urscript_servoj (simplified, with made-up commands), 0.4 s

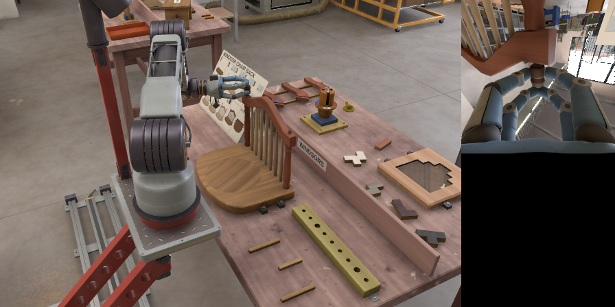R joints -67 69 77 -86 97 57, 649 479 307, 86 -50 6, 50 86 2, 17, tips 18 -17 146, 18 16 145, -18 5 145, -18 -4 145. Torso joints 564. Base. Camera -4 -823 1012, 34 75 -57, 91 -42 -2
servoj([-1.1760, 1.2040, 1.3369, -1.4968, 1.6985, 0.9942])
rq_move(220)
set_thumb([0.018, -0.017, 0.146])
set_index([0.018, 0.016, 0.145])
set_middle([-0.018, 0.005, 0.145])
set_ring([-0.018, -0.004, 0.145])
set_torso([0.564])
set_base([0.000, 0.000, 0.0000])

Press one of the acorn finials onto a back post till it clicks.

servoj([-1.1758, 1.2394, 1.3128, -1.4955, 1.6973, 1.0049])
rq_move(250)
set_thumb([0.018, 0.016, 0.127])
set_index([0.019, -0.028, 0.116])
set_middle([-0.018, -0.037, 0.111])
set_ring([-0.018, 0.037, 0.111])
